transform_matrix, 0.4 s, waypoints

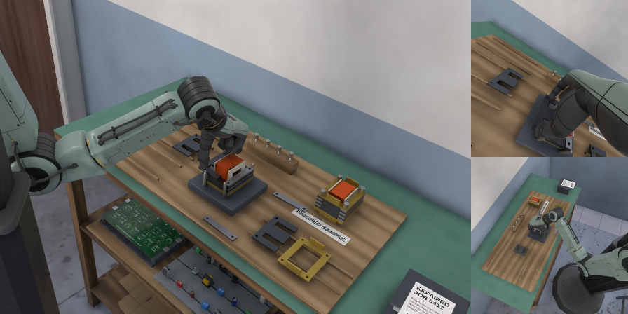R 240 -473 91, 8 8 -99, 63 -78 -1, 47, tips 20 11 149, 21 100 150, 8 54 76, -13 52 67. Base. Camera -632 -324 744, 79 -18 -59, -16 -98 9
matrix: 0.771 0.632 0.082 0.240 0.627 -0.775 0.075 -0.473 0.111 -0.007 -0.994 0.091; gripper: 0.047; thumb: 0.020 0.011 0.149; index: 0.021 0.100 0.150; middle: 0.008 0.054 0.076; ring: -0.013 0.052 0.067
base: 0.000 0.000 0.000

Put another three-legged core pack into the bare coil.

matrix: 0.770 0.632 0.082 0.240 0.628 -0.775 0.074 -0.472 0.110 -0.006 -0.994 0.090; gripper: 0.048; thumb: 0.020 0.007 0.149; index: 0.020 0.105 0.150; middle: 0.008 0.053 0.086; ring: -0.013 0.049 0.076
